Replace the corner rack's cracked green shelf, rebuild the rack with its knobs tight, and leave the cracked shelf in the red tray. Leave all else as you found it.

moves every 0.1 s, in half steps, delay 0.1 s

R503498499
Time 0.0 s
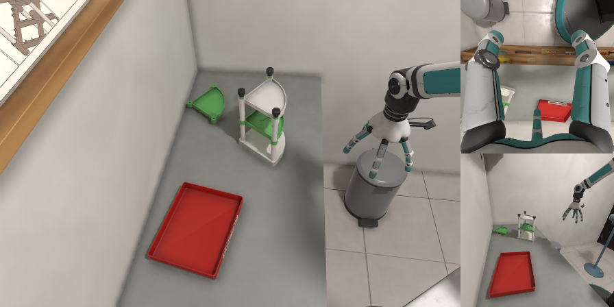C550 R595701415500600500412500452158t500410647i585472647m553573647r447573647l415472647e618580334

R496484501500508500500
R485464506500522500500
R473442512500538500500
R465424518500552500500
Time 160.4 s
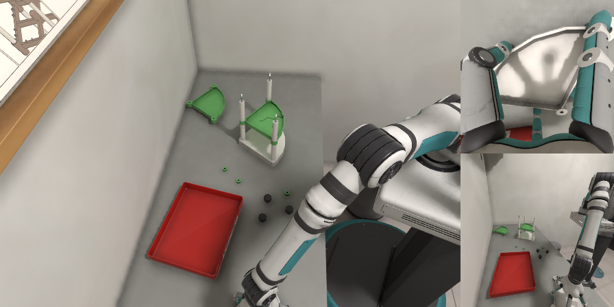C550 R504776323501600500400501497131t500425647i606466635m543559647r457559647l394465636e558634358

Rr500501500l501501501
R501496502t500500501m500501500r499500500l497499498
R501476502t500497500m502502500r498502500
R503450501501502502500t500493499i504498496m504506500r496506500l499500500
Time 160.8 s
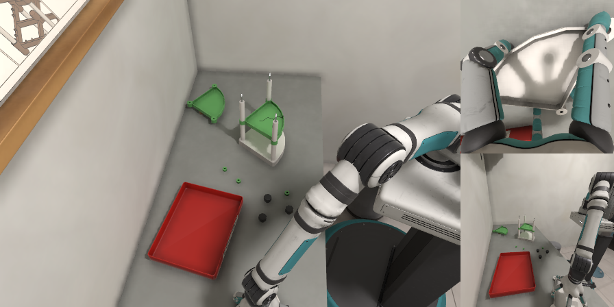C550 R504776323501600500400500497135t500423648i605467636m544560647r456560647l392465634e558634359

R503434501t500492499i507497494m506508500r494509500l498500498
R503432501t500493500l496499497
R501444502t500497500i507498494
R503460501l497499497
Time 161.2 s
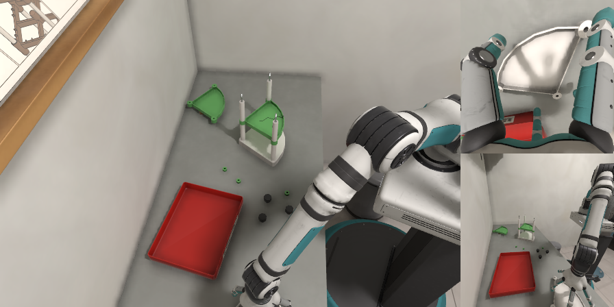C550 R503763323499600500400499498155t500414647i609465633m550568647r450569647l389464631e561625360

R502480499i503499497
Rl497499497
hold
hold
hold
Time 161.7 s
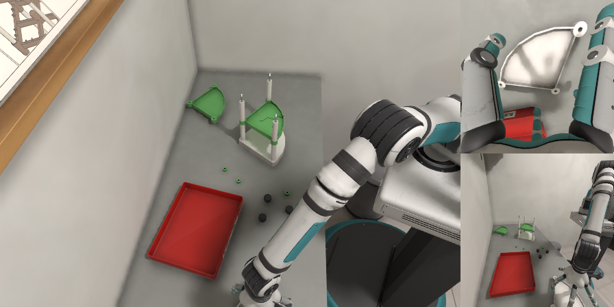C550 R504759323500600500400500498155t500414647i611464631m550569647r449569647l389464631e562622361

Ri498500501m500501500l501500501
Rt500498500i490503508m501502500r499501500l510503508
Rt500497500i481506512m502503500r498503500l520506513
Rt500496500i480507511m502503500l523508513
Rr499502500l516506508
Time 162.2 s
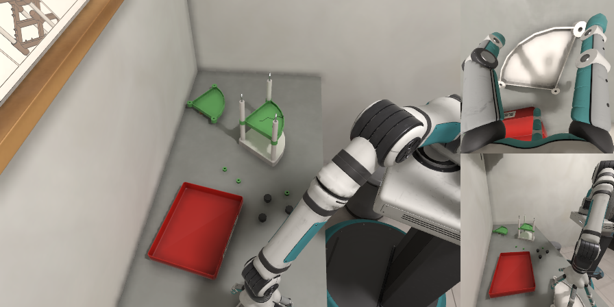C550 R504759323500600500400500498158t500413647i603466638m551570647r449570647l394465635e562622361

Rl508503504
hold
hold
R504482529t500502500i497501500m499498500r501498500l503501500
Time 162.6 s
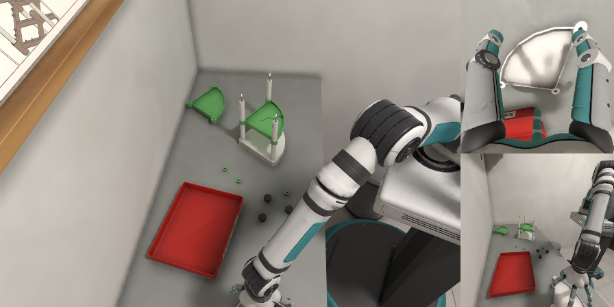C550 R504759323500600500400500498158t500410647i586472646m553573646r447573647l414472646e562622361

R507464560t500506500i494502500m497496500r503496500l506502500
R510448587t500508500i491502500m495493500r505493500l508502500
R512440604t500510500i491503500m494492500r506492500l509503500
R511436612t500509500i490503500m494492500r506492500l509503500
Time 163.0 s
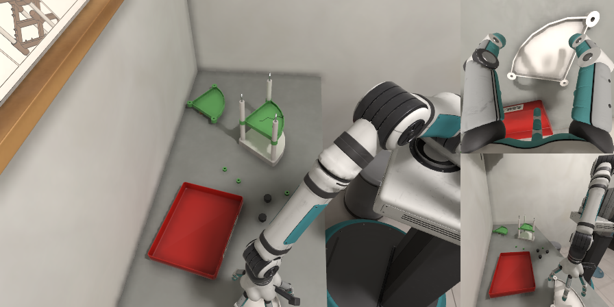C550 R505753334500600500400500498153t500416647i580474646m550568647r450568647l420474647e564613368

R510436613t500507500i490503500m494492500r506492500l510503500
R510436614t500506500i490503500m494492500r506492500l510503500
R512434613t500506500i490503500m493491500r506491500l511503500
R512434613t500506500i489504500m493491500r506491500l511504500
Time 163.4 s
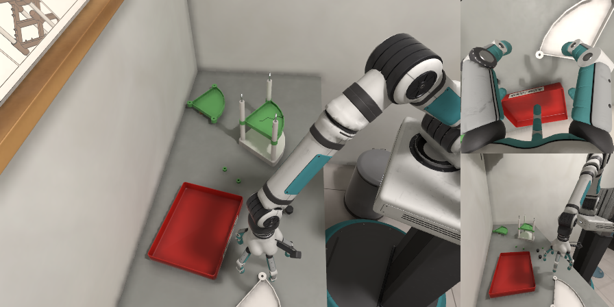C550 R507740359499600499400499498129t500426647i568478646m542558647r458558647l432478647e570599382

R512436613t500507500i489504500m493491500r506491500l511504500
R510436614t500508500i489504500m493491500r507491500l511504500
R510434614t500508500i489504500m493491500r507491500l511503500
R512434613t500509500i489503500m493491500r507491500l511503500
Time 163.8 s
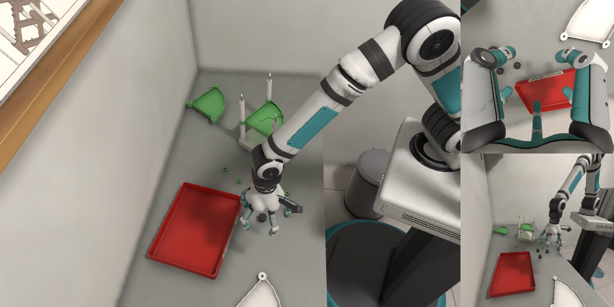C550 R509728380499600499400499498109t500433647i556482646m535548647r464549647l444482647e579589396

R510436614t500509500i489503500m493490500r507491500l511503500
R511436616t500509500i489503500m493490500r507490500l511504500
R511436616t500509500i489504500m493490500r507490500l511504500
R511440616t500510500i489504500m493490500r507490500l511504500
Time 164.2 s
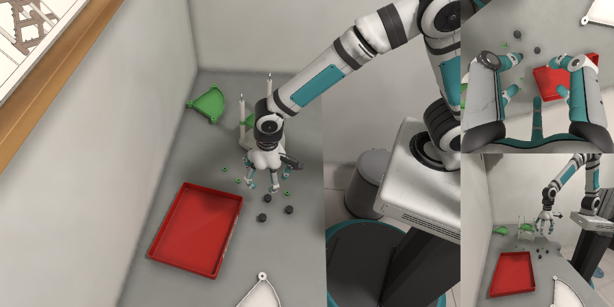C550 R512712408499600499400499498080t500446647i542486647m526536647r474536647l458486647e589583405

R512448621t500510500i489504500m493490500r507491500l511504500
R512460625t500511500i489504500m493491500r507491500l511504500
R513472627t500511500i495502500m497495500r504495500l506502500
R512482629t500511500i495501500m497495500r504495500l506502500
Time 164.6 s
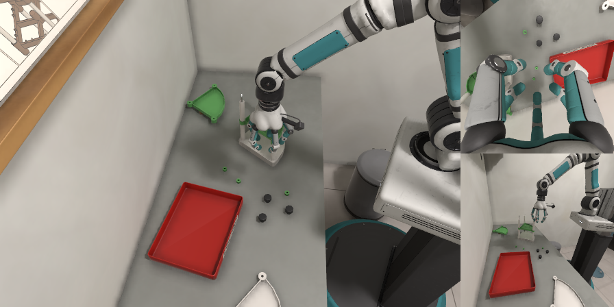C550 R515702433499600499400499498053t500459647i529491647m517524647r482525647l471491647e596580413

R513492631t500511500i496501500
R513496631t500506500i497501500
R513496631t500506499m499499499r501498499l501500499
R514496630t500504498i494502498m496495497r503495497l505502497
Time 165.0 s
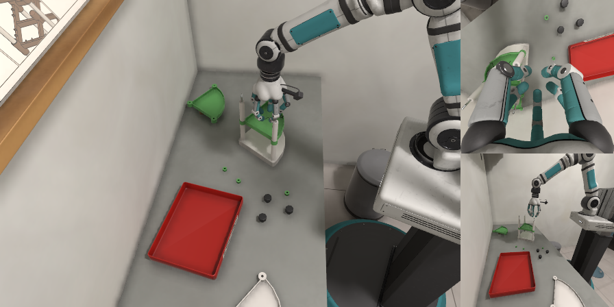C550 R517699461500600499400500498037t500472647i524492647m515520647r485521647l477493647e594582422

R513498629t500503500i499500500m500500499r500499500l500500499
R513498629i501500500
R512498629m502502501l498499501
R513498629m501501501
